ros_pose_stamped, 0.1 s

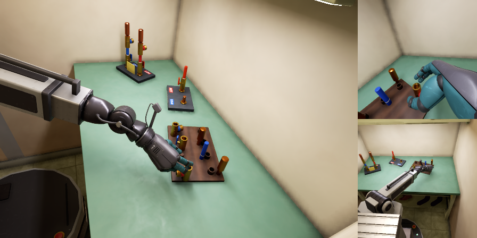R 673 -348 102, 74 7 -67, 10 -100 0, 46, tips 15 17 122, 23 77 123, 6 78 123, -8 31 78, -18 32 70. Base. Camera 422 -683 605, 40 66 -64, 90 -41 15
pose: {position: {x: 0.6731, y: -0.3480, z: 0.1018}, orientation: {x: -0.912, y: -0.045, z: -0.407, w: 0.020}}
gripper: {position: 0.0456}
thumb: {thumb_x: 0.0147, thumb_y: 0.0169, thumb_z: 0.1224}
index: {index_x: 0.0233, index_y: 0.0775, index_z: 0.1227}
middle: {middle_x: 0.0063, middle_y: 0.0776, middle_z: 0.1228}
ring: {ring_x: -0.0085, ring_y: 0.0312, ring_z: 0.0780}
little: {little_x: -0.0184, little_y: 0.0319, little_z: 0.0703}
base: {forward: 0.0000, left: 0.0000, turn_left: 0.000}

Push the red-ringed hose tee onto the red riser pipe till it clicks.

pose: {position: {x: 0.6656, y: -0.3633, z: 0.0957}, orientation: {x: -0.914, y: -0.025, z: -0.406, w: 0.011}}
thumb: {thumb_x: 0.0147, thumb_y: 0.0170, thumb_z: 0.1224}
index: {index_x: 0.0236, index_y: 0.0781, index_z: 0.1231}
middle: {middle_x: 0.0060, middle_y: 0.0779, middle_z: 0.1232}
ring: {ring_x: -0.0086, ring_y: 0.0311, ring_z: 0.0768}
little: {little_x: -0.0181, little_y: 0.0323, little_z: 0.0701}
base: {forward: 0.0001, left: 0.0001, turn_left: 0.000}
